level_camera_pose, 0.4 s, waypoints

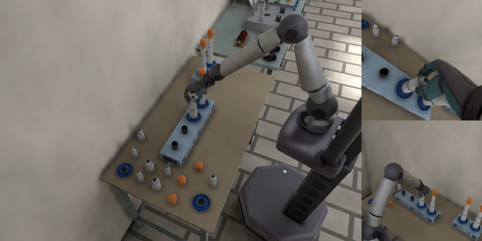R 11 942 918, -2 100 -2, -91 -1 41, 25, tips 14 25 124, 25 66 125, 6 65 125, -10 43 56, -22 42 51. Base. Camera 1884, -4 77 64, 100 6 0
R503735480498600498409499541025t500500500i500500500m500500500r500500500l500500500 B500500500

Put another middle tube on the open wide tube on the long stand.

R503736480498600498409499541010t504543479i495476490m499479490
